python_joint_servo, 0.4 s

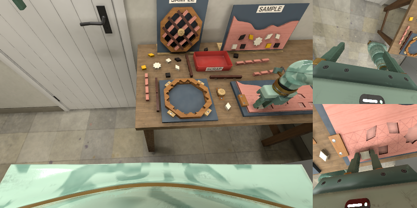R joints 87 67 -120 87 107 -65 35, 412 -466 37, -1 -1 -100, 5 -100 1, 30. L joints 120 52 -103 70 150 -130 65, 511 414 399, 0 0 -100, 0 -100 0, 110. Torso joints 423. Base. Head 0 60. Camera 106 0 583, 50 0 -87, 0 -100 0
right.servo_j([1.524, 1.170, -2.090, 1.511, 1.864, -1.128, 0.617])
right.gripper.move(0.030)
left.servo_j([2.100, 0.909, -1.797, 1.221, 2.612, -2.272, 1.128])
left.gripper.move(0.110)
torso.move(0.423)
base.move(0.000, 0.000, 0.000)
head.move(0.000, 1.051)

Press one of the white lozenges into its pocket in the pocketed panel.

right.servo_j([1.661, 1.234, -2.130, 1.718, 1.840, -1.232, 0.792])
right.gripper.move(0.037)
left.servo_j([2.096, 0.909, -1.796, 1.219, 2.609, -2.269, 1.125])
